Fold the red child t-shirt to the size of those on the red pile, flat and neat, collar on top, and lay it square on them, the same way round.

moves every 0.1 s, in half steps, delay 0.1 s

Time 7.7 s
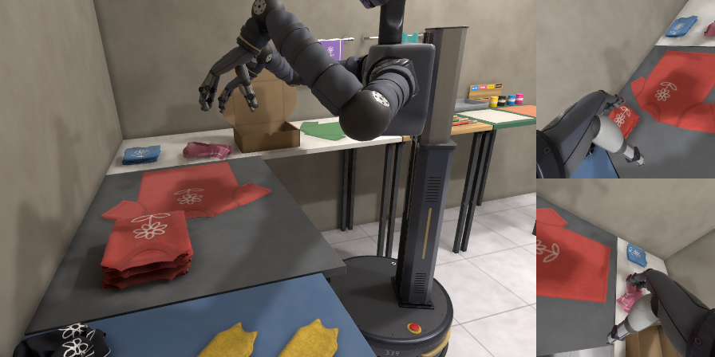C522 R467560569500600500401500515096t515488623i521606624m504606625r487607622l472604602e525538634 L474536460500600500599500485096t515512623i521394624m504394625r487393622l472396602e542537409

hold
B500500503
B500500510
B500500519
B500500529
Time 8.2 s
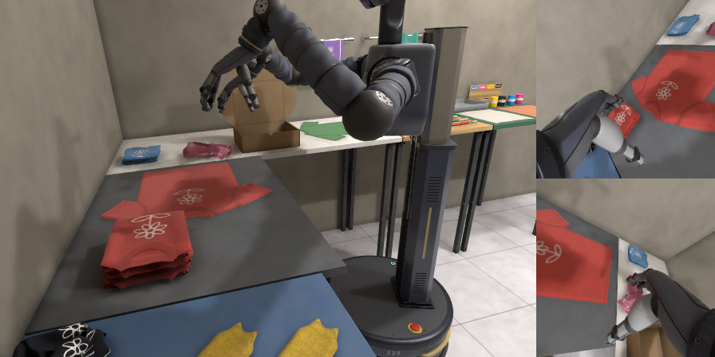C522 R466560565500600500401500512096t515488623i521606624m504606625r487607622l472604602e522538631 L476536456500600500599500488096t515512623i521394624m504394625r487393622l472396602e545537408

R501500496 L501500496 B500500538
L503500496 B500500547
B500500554
R500498498 B500500560
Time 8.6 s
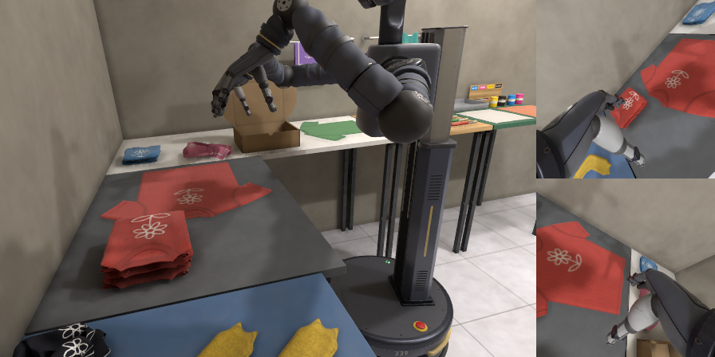C522 R463560545500600500400500498096t515488623i521606624m504606625r487607622l472604602e510538619 L488536438500600500600500502096t515512623i521394624m504394625r487393622l472396602e564536400

B500500566
L502500498 B500500571
B500500574
B500500577
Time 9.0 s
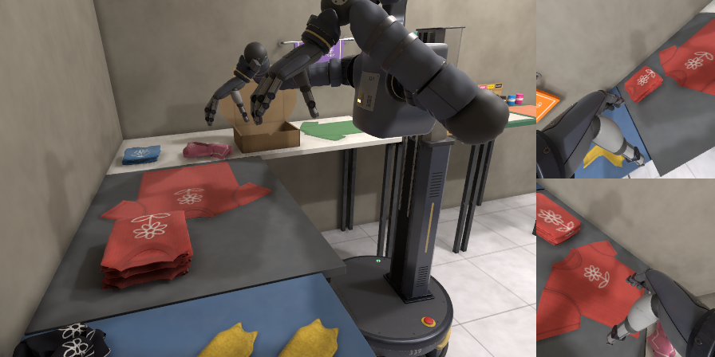C522 R464560513500600500403500476096t515488623i521606624m504606625r487607622l472604602e494538596 L512536415500600500597500523096t515512623i521394624m504394625r487393622l472396602e595536394

B500500579
B500500579
B500500578
B500500576
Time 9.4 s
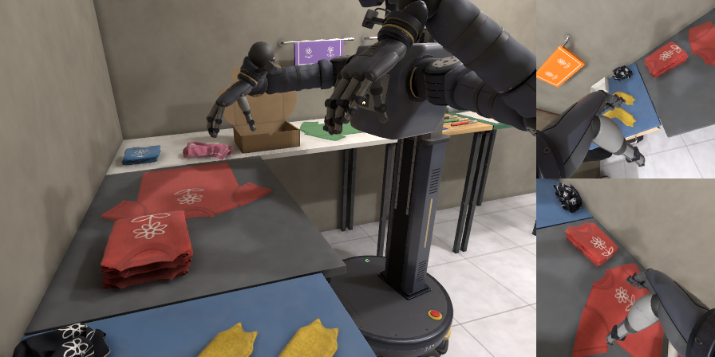C522 R474560480500600500411500454096t515488623i521606624m504606625r487607622l472604602e483538567 L544536396500600500589500546096t515512623i521394624m504394625r487393622l472396602e629536396

B500500573
B500500569
B500500564
B500500557
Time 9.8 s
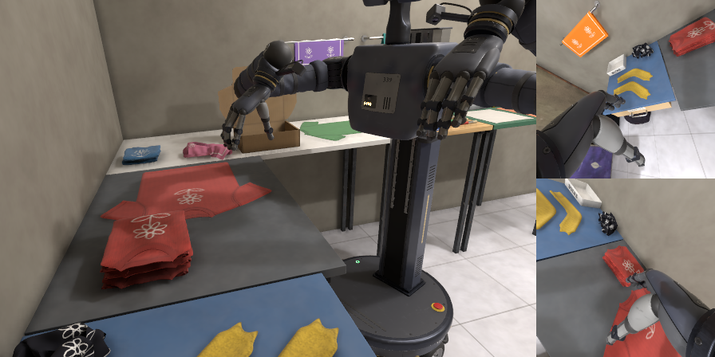C522 R489559453500600500423500436096t515488623i521606624m504606625r487607622l472604602e479538539 L576536386500600500577500564096t515512623i521394624m504394625r487393622l472396602e659536404

B500500550
L498498502 B500500542
B500500533
R498500502 L498500502 B500500524
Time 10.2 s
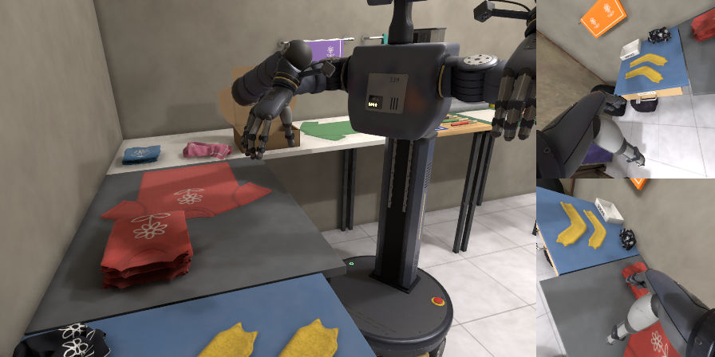C522 R501559438500600500433500426096t515488623i521606624m504606625r487607622l472604602e479538522 L596536383500600500567500574096t515512623i521394624m504394625r487393622l472396602e675536412

L496500501 B500500515
R497500504
hold
hold
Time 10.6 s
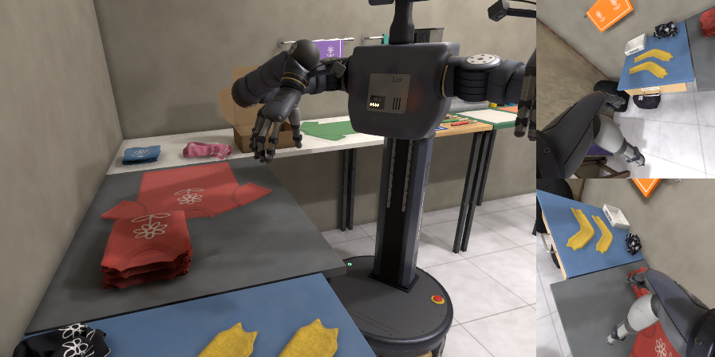C522 R504559435500600500435500424096t515488623i521606624m504606625r487607622l472604602e480538519 L600536383500600500565500576096t515512623i521394624m504394625r487393622l472396602e678537414

hold
L500500500
hold
hold
B503500502
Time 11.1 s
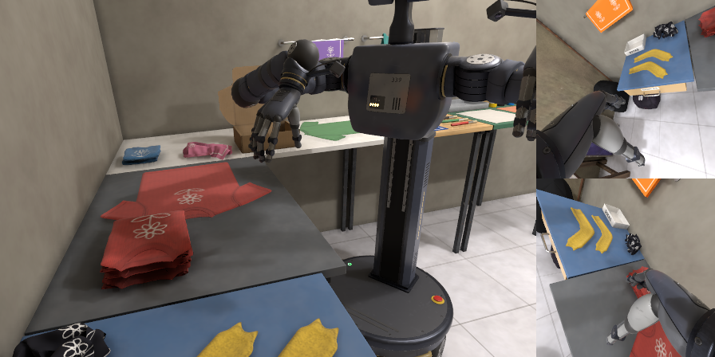C522 R504559435500600500435500424096t515488623i521606624m504606625r487607622l472604602e480538519 L599536383500600500565500576096t515512623i521394624m504394625r487393622l472396602e678537414

B514500507
B528500514
B541501521
B550501527
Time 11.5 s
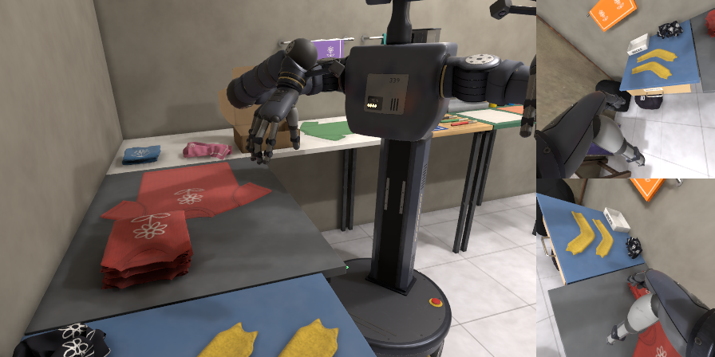C522 R501559423500600500438500422096t515488623i521606624m504606625r487607622l472604602e473538506 L599536375500600500562500578096t515512623i521394624m504394625r487393622l472396602e676537408

R499504494 L499504494 B556502529
B558502529
B556501527
B550501524
